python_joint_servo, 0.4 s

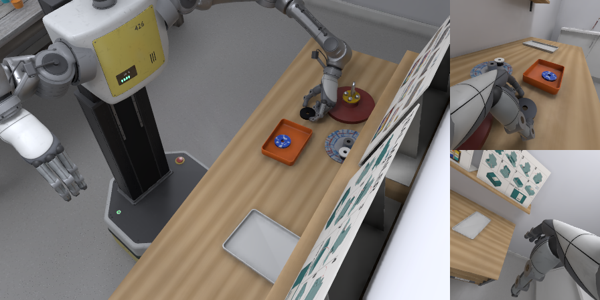R joints 58 116 -28 110 -71 76 -157, 443 -409 496, 0 0 -100, 100 0 0, 104, tips 9 -10 133, 25 112 135, 7 113 135, -11 113 131. L joints 13 71 -25 92 121 -61 -25, 485 413 15, -37 -51 -78, -83 56 3, 36, tips 13 -15 126, 16 -87 127, 7 -47 80, -11 -43 71. Torso joints 730. Base. Camera 1070 -522 1187, -46 41 -78, 73 68 -7
right.servo_j([1.019, 2.026, -0.495, 1.915, -1.242, 1.332, -2.735])
right.gripper.move(0.104)
right.move_thumb(0.009, -0.010, 0.133)
right.move_index(0.025, 0.112, 0.135)
right.move_middle(0.007, 0.113, 0.135)
right.move_ring(-0.011, 0.113, 0.131)
left.servo_j([0.222, 1.233, -0.438, 1.601, 2.119, -1.058, -0.437])
left.gripper.move(0.036)
left.move_thumb(0.013, -0.015, 0.126)
left.move_index(0.016, -0.087, 0.127)
left.move_middle(0.007, -0.047, 0.080)
left.move_ring(-0.011, -0.043, 0.071)
torso.move(0.730)
base.move(0.000, 0.000, 0.000)

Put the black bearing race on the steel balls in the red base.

right.servo_j([1.019, 2.024, -0.494, 1.915, -1.243, 1.334, -2.733])
left.servo_j([0.221, 1.223, -0.442, 1.592, 2.112, -1.058, -0.444])
left.gripper.move(0.035)
left.move_thumb(0.014, -0.016, 0.125)
left.move_index(0.016, -0.085, 0.126)
